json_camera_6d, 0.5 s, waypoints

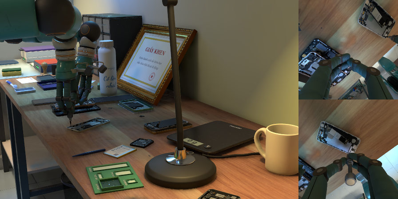R -241 25 1251, 3 97 24, -22 24 -95, 4, tips 0 -11 145, 12 10 146, -12 11 146. L -242 0 1399, -17 98 0, -34 -6 -94, 0, tips 0 5 145, 12 -3 147, -12 -5 146. Base. Camera 391, -2 -97 -25
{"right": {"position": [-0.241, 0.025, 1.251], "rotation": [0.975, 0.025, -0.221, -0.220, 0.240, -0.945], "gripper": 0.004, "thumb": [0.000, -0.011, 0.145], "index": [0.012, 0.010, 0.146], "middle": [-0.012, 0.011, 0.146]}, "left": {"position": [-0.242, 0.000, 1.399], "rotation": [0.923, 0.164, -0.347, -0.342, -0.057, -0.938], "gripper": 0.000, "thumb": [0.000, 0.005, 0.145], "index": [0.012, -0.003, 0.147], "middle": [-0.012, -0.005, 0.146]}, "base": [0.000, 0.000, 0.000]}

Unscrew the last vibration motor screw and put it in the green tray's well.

{"right": {"position": [-0.241, 0.015, 1.248], "rotation": [0.969, 0.033, -0.245, -0.246, 0.246, -0.938], "gripper": 0.000, "thumb": [0.000, 0.010, 0.134], "index": [0.012, -0.004, 0.140], "middle": [-0.012, -0.008, 0.137]}, "left": {"position": [-0.242, 0.001, 1.399], "rotation": [0.923, 0.165, -0.347, -0.342, -0.058, -0.938], "gripper": 0.000, "thumb": [0.000, 0.003, 0.144], "index": [0.012, -0.001, 0.146], "middle": [-0.012, -0.004, 0.145]}, "base": [0.000, 0.000, 0.000]}
